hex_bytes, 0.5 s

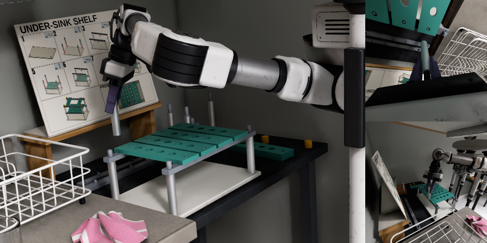R -204 315 1415, -34 94 7, -19 0 -98, 18. Base. Camera 1406, -2 25 97, 100 9 0

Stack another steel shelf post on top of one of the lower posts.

7B0B0889A800800800FF9800800800
